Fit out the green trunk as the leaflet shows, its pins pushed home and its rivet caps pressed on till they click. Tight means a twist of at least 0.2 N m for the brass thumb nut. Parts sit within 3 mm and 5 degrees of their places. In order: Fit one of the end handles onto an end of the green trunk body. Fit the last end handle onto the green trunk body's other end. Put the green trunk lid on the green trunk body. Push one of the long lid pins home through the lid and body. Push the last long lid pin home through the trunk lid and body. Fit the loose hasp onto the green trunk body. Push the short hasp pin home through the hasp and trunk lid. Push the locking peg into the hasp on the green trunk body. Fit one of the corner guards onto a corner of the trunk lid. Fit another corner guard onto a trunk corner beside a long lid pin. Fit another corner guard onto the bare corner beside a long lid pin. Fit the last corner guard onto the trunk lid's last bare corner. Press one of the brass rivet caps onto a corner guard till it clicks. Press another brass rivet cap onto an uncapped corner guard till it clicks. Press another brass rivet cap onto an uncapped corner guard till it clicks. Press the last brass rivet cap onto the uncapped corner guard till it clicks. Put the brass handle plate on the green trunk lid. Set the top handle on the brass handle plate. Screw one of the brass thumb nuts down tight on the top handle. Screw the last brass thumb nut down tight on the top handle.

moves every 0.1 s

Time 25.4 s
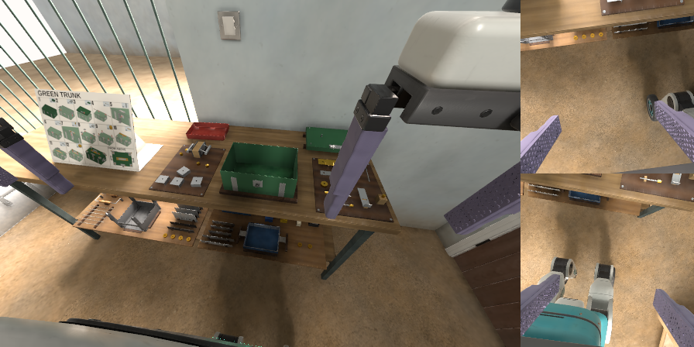C545 R538548279500600500599500486128e609499262 L382573312500600500599500486128e364518240 E508545

hold
E491500
E471501
E450501
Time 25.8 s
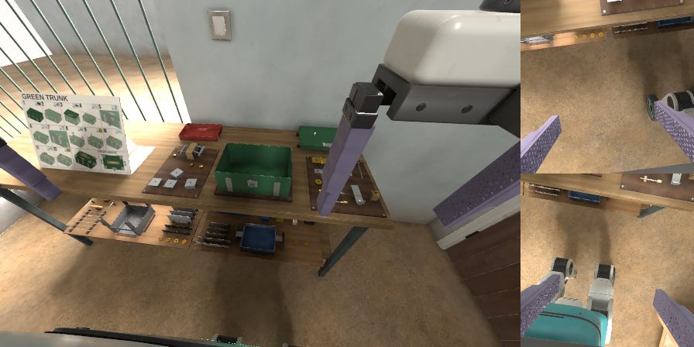C545 R535548281500600500600500492128e607499269 L377573304500600500600500492128e364518231 E504546

E445502
E459501
hold
hold
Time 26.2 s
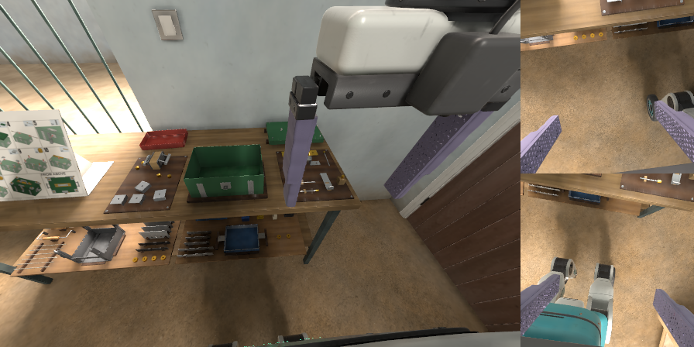C545 R526548286500600500600500509128e599499286 L367573283500600500600500509128e366518208 E495546

hold
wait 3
B501500500
B508500500
B522500501
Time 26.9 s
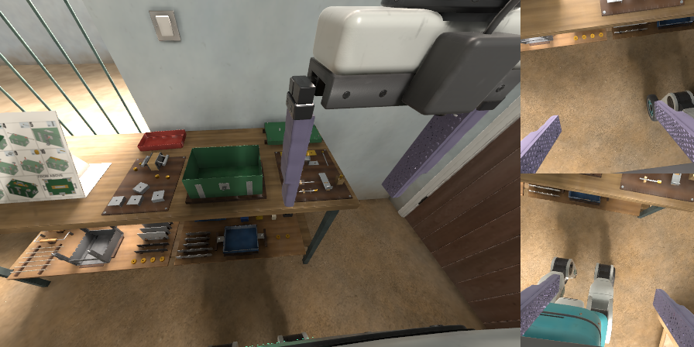C545 R526548287500600500600500510128e598499288 L366572282500600500600500510128e366518208 E494546

B537500502
B548500503
B556500504
B558500504
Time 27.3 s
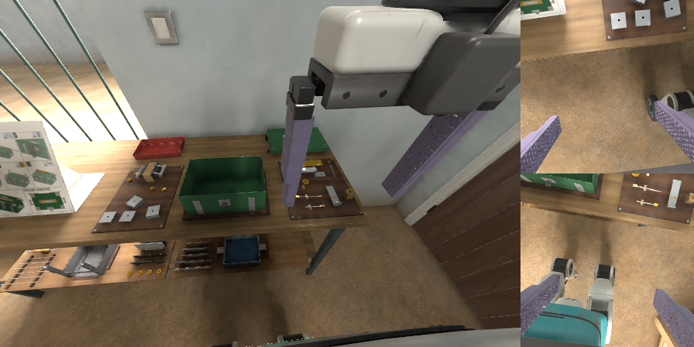C545 R526548287500600500600500510128e598499287 L367573282500600500600500510128e366518208 E494546

B556500503
B548500502
B537500502
B523500502
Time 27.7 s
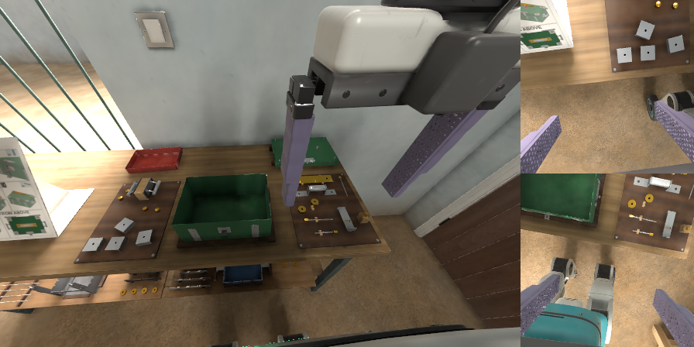C546 R526548286500600499600500509128e598499286 L367573282500600500600500510128e366518207 E494546

B509500501
hold
hold
hold
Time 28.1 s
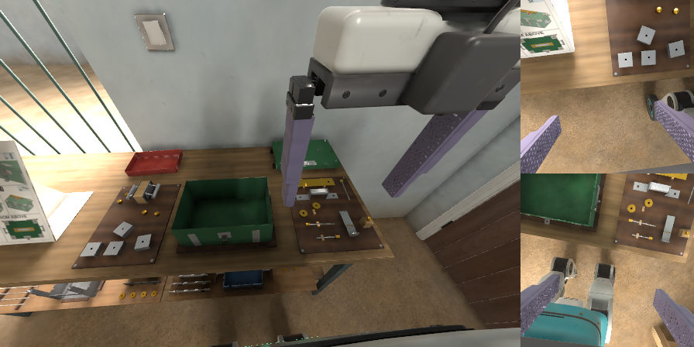C545 R526548287500600500600500510128e598499287 L366573282500600500600500510128e366518208 E494546

hold
hold
hold
R508506507
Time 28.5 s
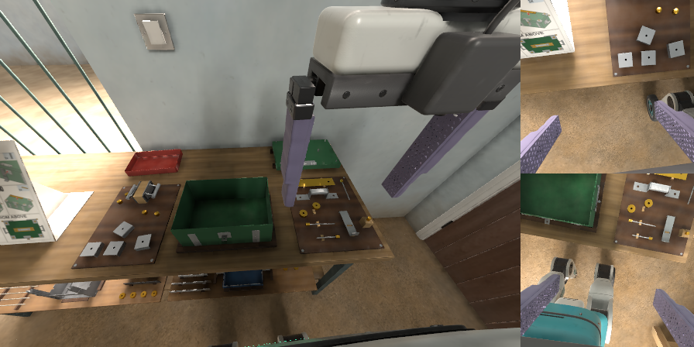C545 R526548287500600500600500510128e598499287 L367573282500600500600500510128e366518208 E494546

R518514516500500500460
R528525525500500500460
R535533532500500500460
R538537535
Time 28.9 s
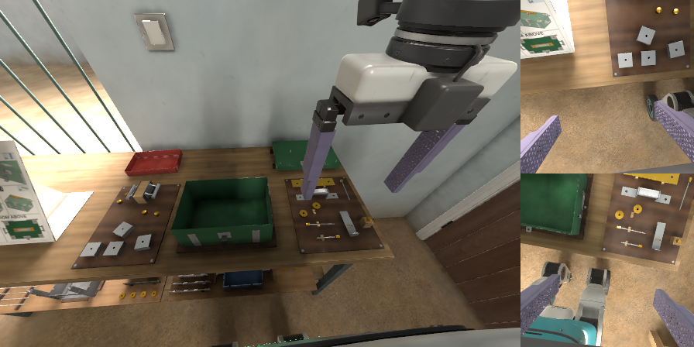C545 R537558297500600499600500510125e609510286 L367573282500600500600500510128e366518208 E494546

R539539536501500500460
R539539536501500499481
R539539536501500499500e521525485
R539540536e518520484
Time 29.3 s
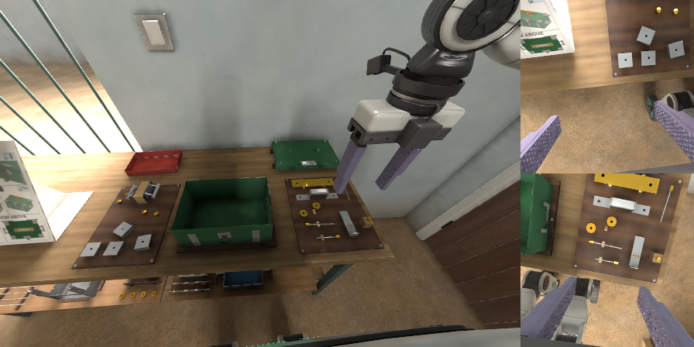C545 R554576312500600499600500510084e620523280 L366573282500600500600500510128e366518208 E494546

R539541536
R537540535
R534537533
R526529525
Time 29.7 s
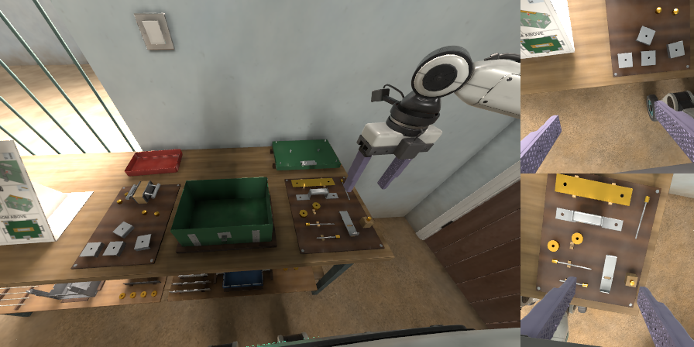C545 R570593326500600499600500510084e624531275 L366572282500600500600500510128e366518208 E494546

R518521517
R509510509
hold
R499500501
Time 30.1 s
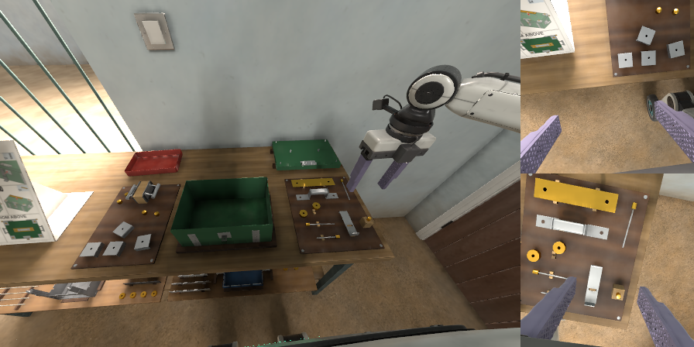C545 R575598331500600499600500510084e625533275 L366572282500600500600500510128e366518208 E494546

hold
hold
hold
L500501500
L500503501500497499500
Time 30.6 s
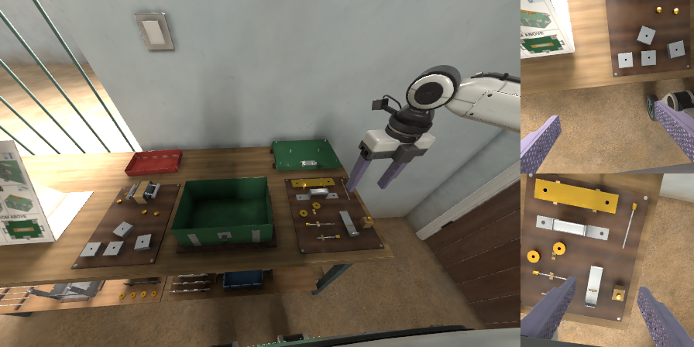C545 R575598331500600500600500510084e625533275 L366573282500600500599500510128e366518208 E494546

L501507503501493497500e498507501
L502513505501489495500e496514502
L503519508501485494500e494521505
L506524511500481493500e493527508
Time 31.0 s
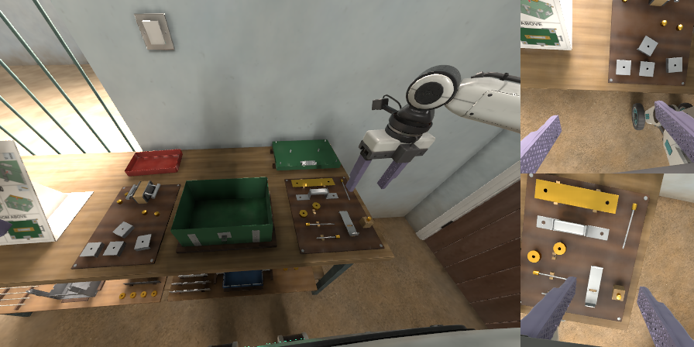C545 R575599331500600500600500510084e625533275 L368580285508600502595492529128e365524209 E494546

L510527515499479492500e494527511
L515530519498477491500e494529517
L520531524496475491500
L526530530495475492500e496531530
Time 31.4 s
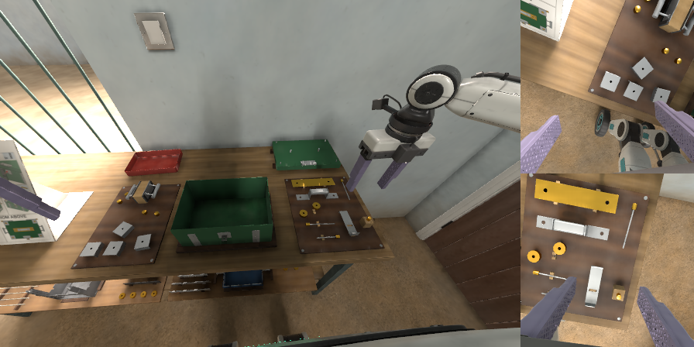C545 R575598331500600500600500510084e625533275 L375592294520598502577483561128e362536216 E494546

Re499498500 L531529533493475493500e500527535
L534526536492476495500e502520539
L537521537492477498500e506516544
L538516537492478501500e509511546
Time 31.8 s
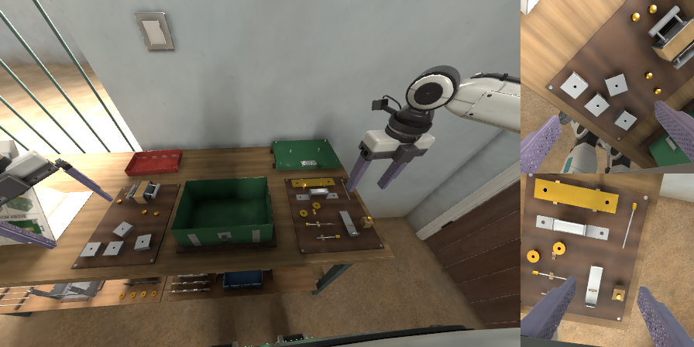C546 R575599331500600500600500510084e625533275 L391603309526597498549488586128e364547234 E494546

L536512536493479504500e511500545
L532506535494480507500e513494543
L529501533495481509500e516490543
L524498530497482510500e516487536
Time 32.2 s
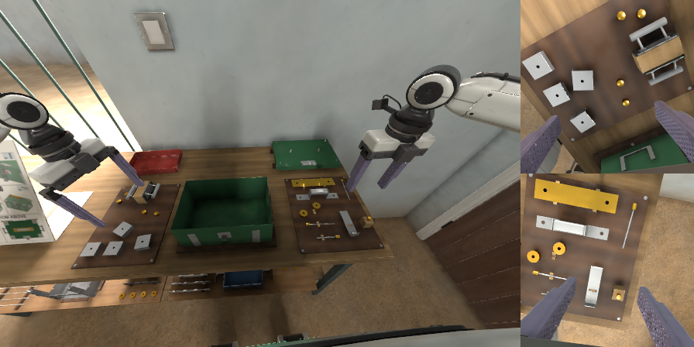C545 R575598331500600500600500510084e625533275 L404605324515599495522501597128e370545254 E494546

L518495527500483511500e516483532
Re500501500 L513494523501485511500e515482526
L509492519502487510500e514483521
L505492516502490508500e512484516
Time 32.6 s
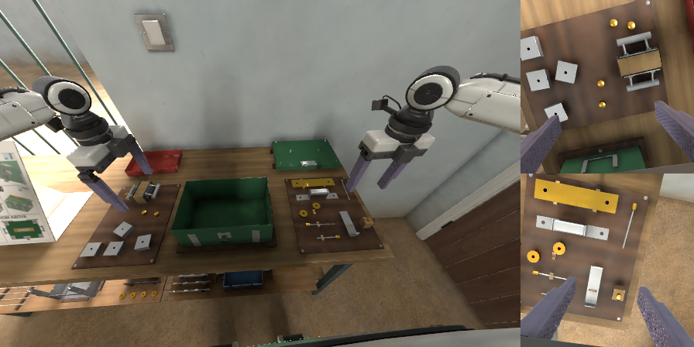C545 R575599331500600500600500510084e625533275 L409602334500600498501502600128e377538266 E494546

Re500498499 L503494512502493506500e508489511
L501496507502495504500e505493506
R500499500 L501497503
hold
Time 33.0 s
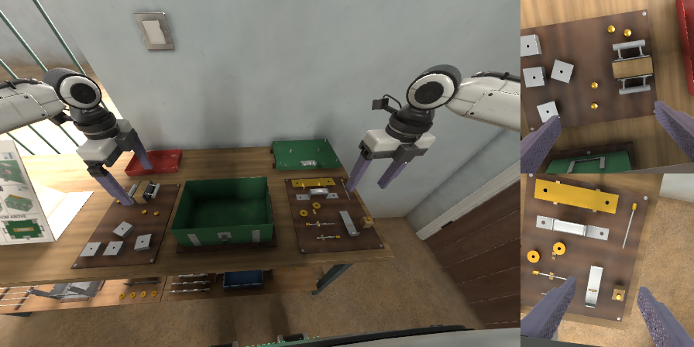C545 R575598331500600500600500510084e625533275 L410600337495600500494500600128e379534269 E494546

L500500500500500500500
hold
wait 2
L498508510
L495517520500500500460
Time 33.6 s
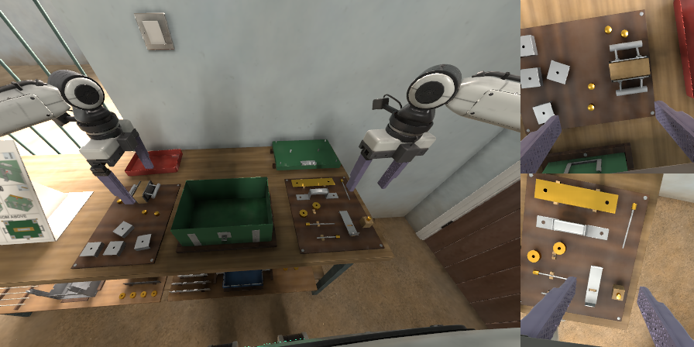C545 R575598331500600500600500510084e625533275 L409603340496600500494500600128e380534271 E494546

L493531528500501500460
L492540531500501500460
L494538523500500501462
L497529514
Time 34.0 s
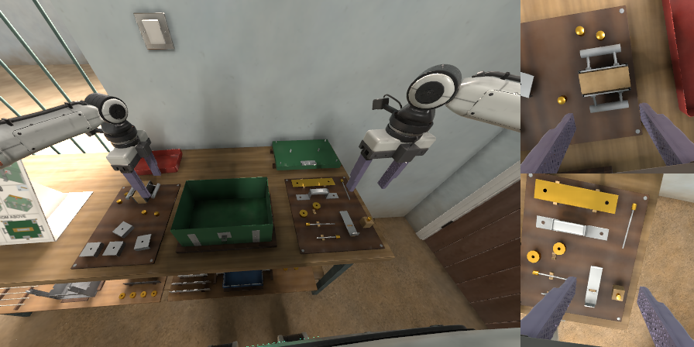C546 R575598331500600500600500510084e625533275 L407618350495600499495501600088e388541279 E494546

L498515506
L499505502
hold
hold
hold
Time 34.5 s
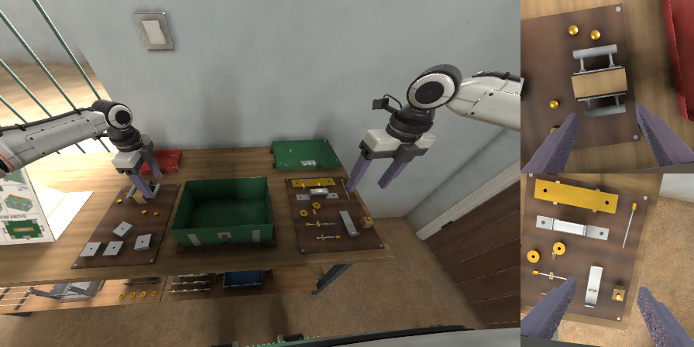C545 R575598331500600500600500510084e625533275 L406621351495600499495500600078e389543280 E494546

hold
L498506499501500499500
L497514498
L497517498e499504499
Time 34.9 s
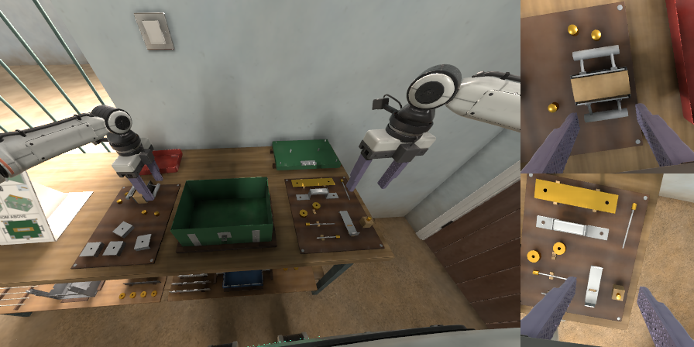C545 R575598331500600500600500510084e625533275 L405625350496600500495500600078e389545279 E494546

L499515499500500500460
L500509500500500500460
L500504500500500500460
L500500500500500500460
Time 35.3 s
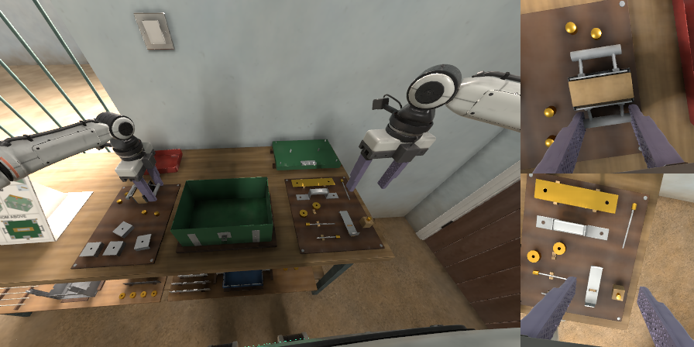C545 R575598331500600500600500510084e625533275 L405628350496600500495500600059e389546279 E494546

L500500500500500500490
L500500500500500500490
L500498500500500500490
L500489500
L501479500
L502472500
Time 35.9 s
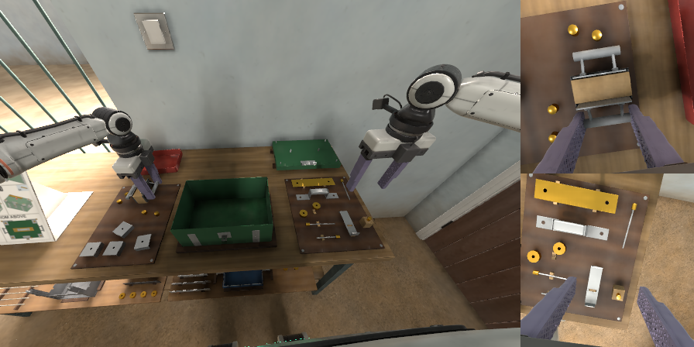C545 R575598331500600500600500510084e625533275 L405623350496600500495500600059e388544279 E494546

L505469500
L519467497
L535467493e504483503
L551470491500500500500e508484506
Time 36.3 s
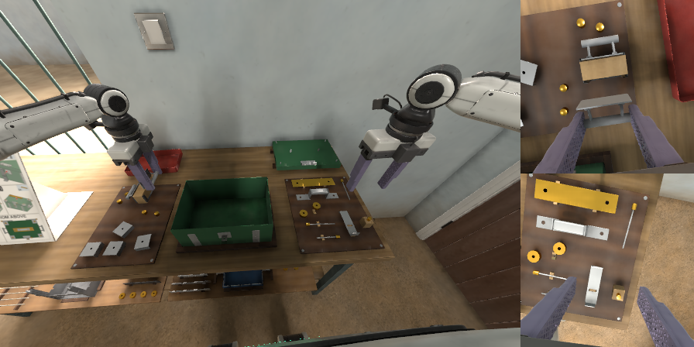C545 R575598331500600500600500510084e625533275 L414609349496600500495499600059e388538279 E494546

L560475489e514489511
L564479488499500499500e519489514
L565481488
L565484488500500498500
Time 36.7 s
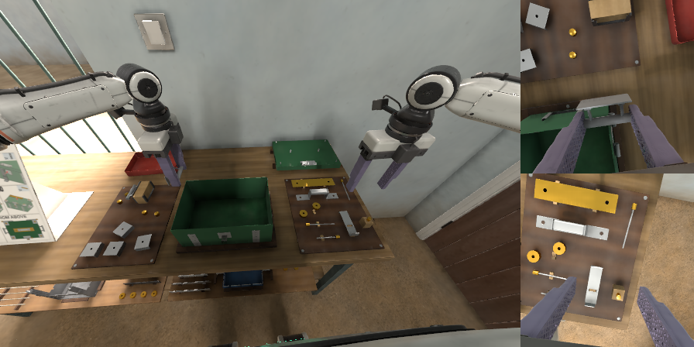C545 R575599331500600500600500510084e625533275 L441600344496600500494500600059e396533285 E494546

L566486488
L566487488e534492517
L567489488499501499500e540491517
L567491488500501498500e543493516
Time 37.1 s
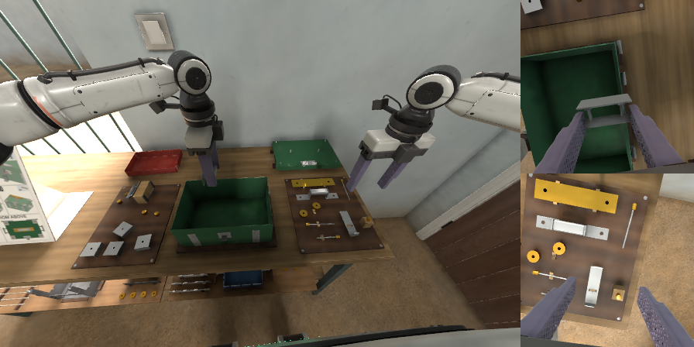C545 R575598331500600500600500510084e625533275 L470594338497600500495500600059e412530293 E494546

L567493487500500498500
L567496487
L566501487
L561509487501500499500
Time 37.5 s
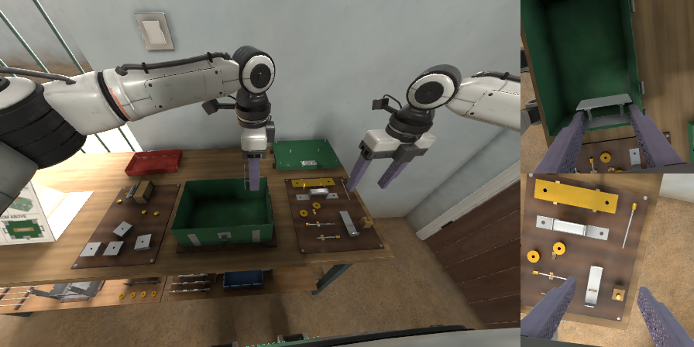C545 R575598331500600500600500510084e625533275 L499592333498600500495500600059e434529298 E494546

L553518488501500498500e541507502
L536529491e528513501
L520538494e515519501
L505537496e501518501
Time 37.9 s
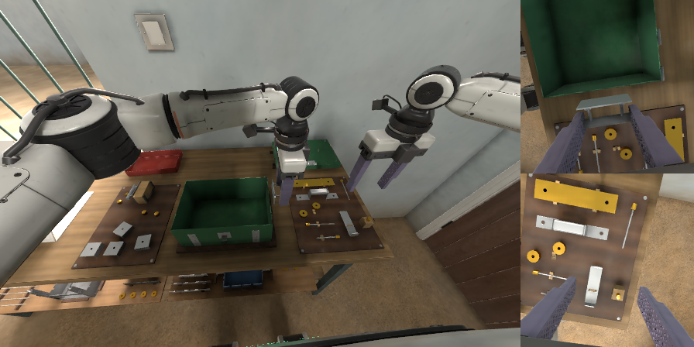C545 R575599331500600500600500510084e625533275 L516605328500600500495500600059e447535298 E494546

L497529498
L496516499
hold
L499500500
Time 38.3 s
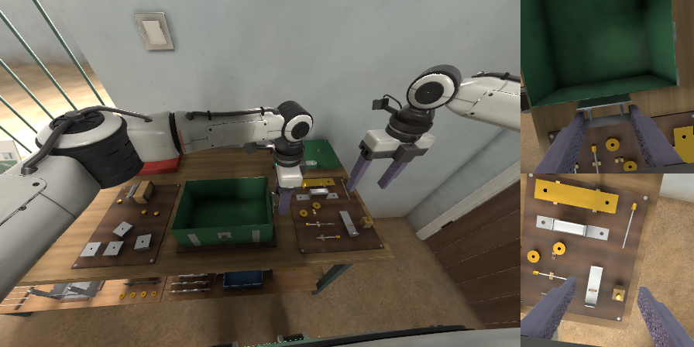C545 R575598331500600500600500510084e625533275 L515612328500600501495499600059e446539298 E494546

hold
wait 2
L499501500
L497502500
L497504500499500500500
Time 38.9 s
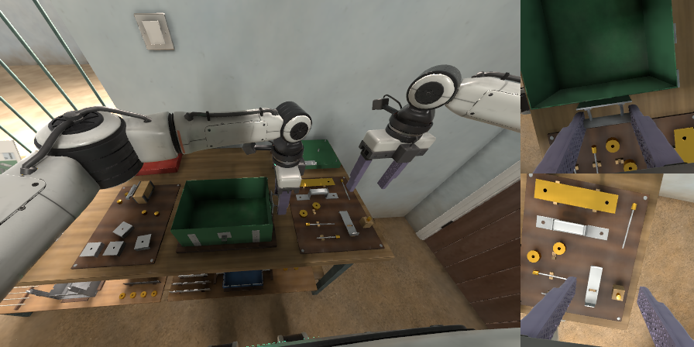C545 R575598331500600500600500510084e625533275 L514613328500600501495499600059e445539298 E494546

L498505500
L499505500
L499505500
L499505500
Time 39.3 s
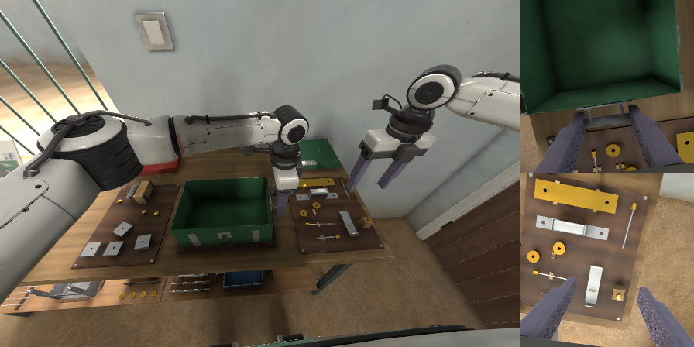C545 R575598331500600500600500510084e625533275 L513615328500600500495500600059e445540298 E494546

L500506500
L501506500
L501505500
L501505500
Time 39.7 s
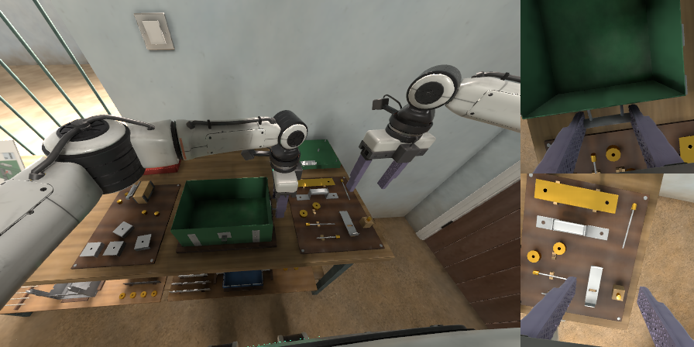C545 R575598331500600500600500510084e625533275 L513617328500600500495500600059e445542298 E494546

L501506500
L501506500
L501505500
L501505500
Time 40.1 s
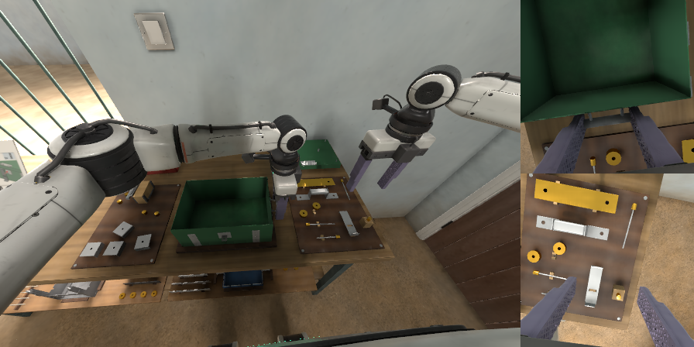C545 R575598331500600500600500510084e625533275 L513620328500600500495500600059e445543298 E494546

L501506500
L501506500
L501506500
L501505500
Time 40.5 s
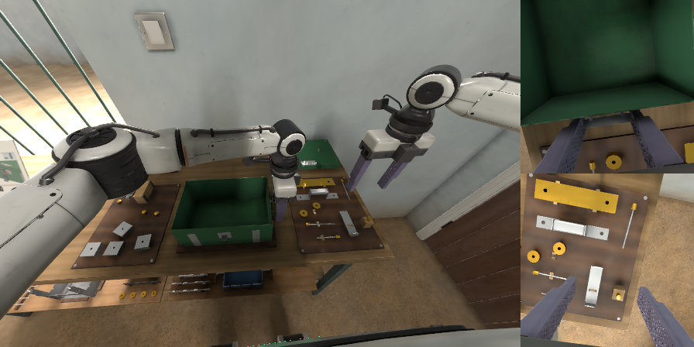C545 R575598331500600500600500510084e625533275 L513622328500600500495500600059e445544298 E494546

hold
hold
L500500500500500500500
hold
hold
hold
L500500500500500500517
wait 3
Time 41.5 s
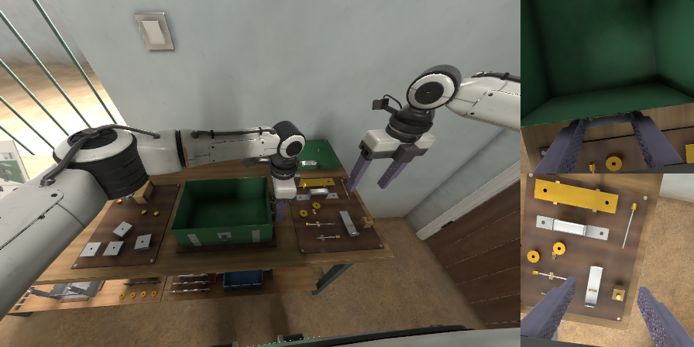C545 R575598331500600500600500510084e625533275 L513623328500600500495500600059e445545298 E494546

hold
hold
L500500500
L504492500500501500500
